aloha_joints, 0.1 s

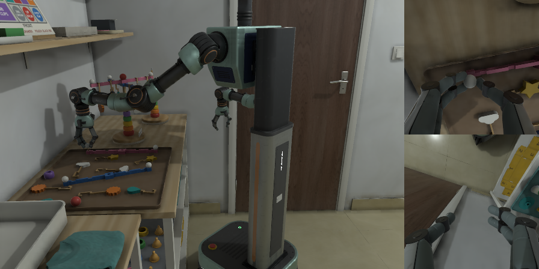R joints 4 10 92 3 -90 -67, 468 -324 765, 11 -12 -99, 40 91 -7, 59, tips 0 -39 146, 12 37 147, -12 38 146. L joints 35 36 54 29 -94 10, 538 552 871, 0 0 -100, -86 -51 0, 14, tips 0 15 145, 12 -16 146, -12 -15 146. Torso joints 756. Base. Camera -827 1149 1390, 67 -67 -33, -71 -70 -2
[0.613, 0.631, 0.936, 0.506, -1.639, 0.176, 0.11, 0.000, 0.015, 0.145, 0.012, -0.016, 0.146, -0.012, -0.015, 0.146, 0.073, 0.172, 1.606, 0.047, -1.563, -1.163, 0.47, 0.000, -0.039, 0.146, 0.012, 0.037, 0.147, -0.012, 0.038, 0.146, 0.756, 0.000, 0.000, 0.000]

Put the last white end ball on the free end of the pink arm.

[0.608, 0.632, 0.945, 0.509, -1.642, 0.180, 0.00, 0.000, 0.005, 0.141, 0.012, -0.005, 0.142, -0.012, -0.009, 0.144, 0.072, 0.172, 1.606, 0.047, -1.563, -1.163, 0.48, 0.000, -0.039, 0.146, 0.012, 0.038, 0.147, -0.012, 0.038, 0.146, 0.756, 0.000, 0.000, 0.000]
